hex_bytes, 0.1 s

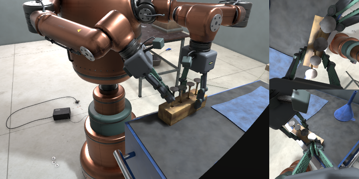R 109 351 529, 63 78 -5, -8 0 -100, 5. L 197 395 581, 0 100 0, -60 0 80, 59. Camera 1414, 0 53 85, 100 -1 0

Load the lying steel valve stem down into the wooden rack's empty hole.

7E880081E800800800FFF800800800800800800A3A
